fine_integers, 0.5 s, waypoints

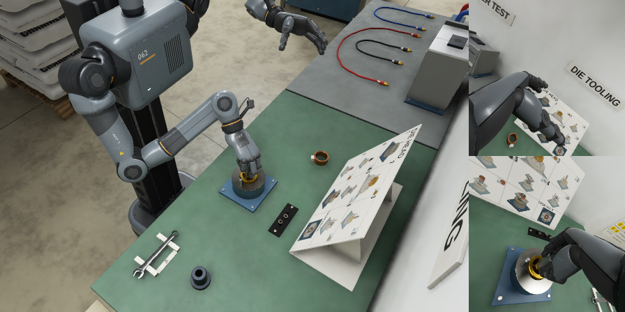R 456 -26 106, 1 0 -100, 91 -41 1, 20, tips 15 30 123, 25 65 125, 6 67 125, -13 41 60. L 467 230 404, 61 -75 -27, -78 -62 -3, 96, tips 17 13 122, 29 -106 123, 6 -107 125, -18 -107 121. Base. Camera 812 -577 918, -39 52 -76, 82 57 -3
45551,-2559,10578,26299,17029,184,2016,1520,2951,12317,2518,6546,12510,560,6689,12509,-1332,4114,6035,46746,22951,40425,19395,-9643,14996,9600,1685,1261,12197,2906,-10596,12350,560,-10688,12460,-1799,-10703,12098,0,0,0

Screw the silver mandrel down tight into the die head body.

45502,-2837,10578,14944,27505,79,3024,1660,2330,12296,2524,7008,12487,560,6940,12510,-1328,3983,6600,46789,22869,40449,19395,-9639,14990,9600,1683,1261,12196,2905,-10594,12350,560,-10686,12460,-1800,-10705,12098,-2,-1,-6
